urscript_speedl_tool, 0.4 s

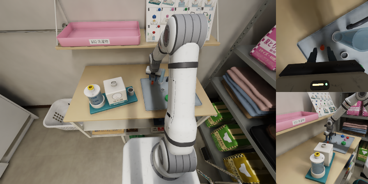R 121 609 619, 5 98 17, 95 0 -30, 34. Camera 1443, 0 78 62, 100 0 0

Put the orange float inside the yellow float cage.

speedl(in_tool([-0.009, 0.003, 0.047, 0.00, 0.00, 0.00]), a=5)
rq_move(193)
